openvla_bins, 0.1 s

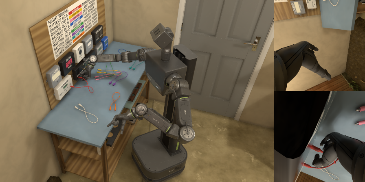R -484 -109 2120, -62 61 -50, 8 68 73, 19, tips 13 17 90, 14 62 91, 5 36 62, -9 34 55, -18 33 50. L -131 227 1460, -47 87 -17, 83 37 -42, 61, tips 13 11 103, 13 -89 104, 5 -37 62, -9 -33 56, -18 -33 51. Base. Camera 2120, 3 -77 -64

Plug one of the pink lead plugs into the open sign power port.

133 127 129 128 128 128 61 128 128 128 128 128 128 128 128 128 128 128 128 128 128 128 128 128 128 128 128 128 192 128 128 128 128 128 128 128 128 128 128 128 128 128 128 128 128 128 128
